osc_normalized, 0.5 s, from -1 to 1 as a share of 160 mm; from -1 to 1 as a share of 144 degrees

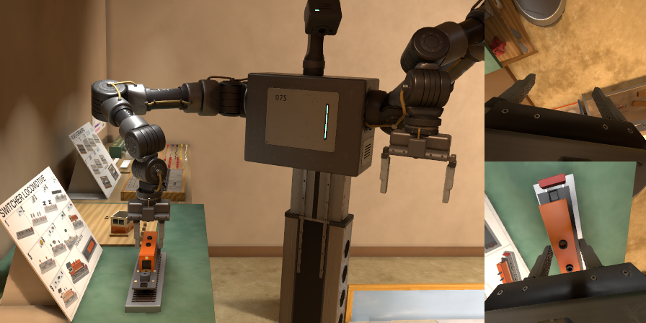R 435 -304 92, 0 0 -100, -55 84 0, 51. L 440 366 349, 0 0 -100, 0 100 0, 110. Base. Camera 1477 490 605, -88 -44 -21, -45 89 4

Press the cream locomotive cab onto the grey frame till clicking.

[-0.190, -0.248, 0.266, 0.000, -0.001, -0.019, -0.26, 0.000, 0.000, 0.000, 0.000, 0.000, 0.000, -1.00, 0.000, 0.000, 0.000]
